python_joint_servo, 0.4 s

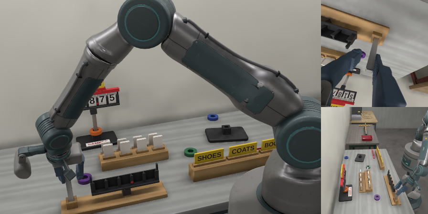R joints -48 48 95 -51 33 105, 543 406 126, 47 -12 -88, 25 97 0, 34. Torso joints 255. Base. Camera -397 604 747, 79 -46 -40, -52 -86 -4
arm.servo_j([-0.833, 0.843, 1.652, -0.888, 0.583, 1.830])
arm.gripper.move(0.034)
torso.move(0.255)
base.move(0.000, 0.000, 0.000)

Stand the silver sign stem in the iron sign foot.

arm.servo_j([-0.834, 0.846, 1.651, -0.889, 0.583, 1.832])
arm.gripper.move(0.000)
